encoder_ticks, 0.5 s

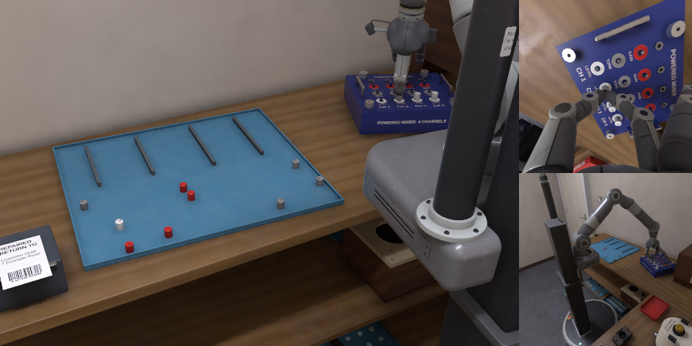R joints 3 42 -21 95 5 51 -7, 624 -193 914, 4 -3 -100, 79 -62 5, 0, tips 0 -12 177, 30 125 157, 0 8 179, -30 124 157. Torso joints 788. Base. Camera -567 599 1549, 79 -28 -55, -33 -94 0
2086,2526,1814,3132,2109,2625,1964,0,0,-12,177,30,125,157,0,8,179,-30,124,157,788,0,0,2048

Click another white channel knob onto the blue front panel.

2092,2546,1821,3128,2120,2607,1965,0,0,-9,175,30,114,166,0,2,176,-30,112,167,788,0,0,2048
